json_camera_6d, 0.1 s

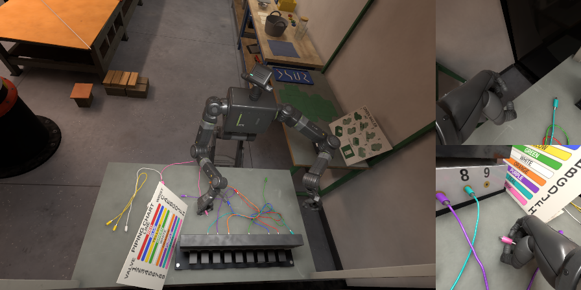R -72 407 1193, 2 80 60, -88 29 -37, 9, tips 17 30 106, 18 64 107, 7 43 74, -10 40 66, -21 40 59. L 532 381 1179, -32 76 57, -94 -33 -10, 14, tips 17 -27 106, 17 -68 108, 6 -43 74, -10 -40 66, -22 -39 60. Base. Camera 2057, 15 -56 -81
{"right": {"position": [-0.072, 0.407, 1.193], "rotation": [0.467, 0.521, -0.714, -0.884, 0.292, -0.365], "gripper": 0.009, "thumb": [0.017, 0.030, 0.106], "index": [0.018, 0.064, 0.107], "middle": [0.007, 0.043, 0.074], "ring": [-0.010, 0.040, 0.066], "little": [-0.021, 0.040, 0.059]}, "left": {"position": [0.532, 0.381, 1.179], "rotation": [-0.110, 0.568, -0.815, -0.940, -0.327, -0.101], "gripper": 0.014, "thumb": [0.017, -0.027, 0.106], "index": [0.017, -0.068, 0.108], "middle": [0.006, -0.043, 0.074], "ring": [-0.010, -0.040, 0.066], "little": [-0.022, -0.039, 0.060]}, "base": [0.000, 0.000, 0.000]}

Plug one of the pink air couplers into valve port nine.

{"right": {"position": [-0.073, 0.408, 1.195], "rotation": [0.467, 0.523, -0.713, -0.884, 0.292, -0.365], "gripper": 0.005, "thumb": [0.017, 0.031, 0.106], "index": [0.018, 0.059, 0.108], "middle": [0.006, 0.043, 0.074], "ring": [-0.010, 0.040, 0.066], "little": [-0.022, 0.040, 0.059]}, "left": {"position": [0.532, 0.381, 1.179], "rotation": [-0.110, 0.568, -0.815, -0.940, -0.326, -0.101], "gripper": 0.014, "thumb": [0.017, -0.027, 0.106], "index": [0.017, -0.068, 0.107], "middle": [0.006, -0.043, 0.074], "ring": [-0.010, -0.040, 0.066], "little": [-0.021, -0.039, 0.060]}, "base": [0.000, 0.000, 0.000]}
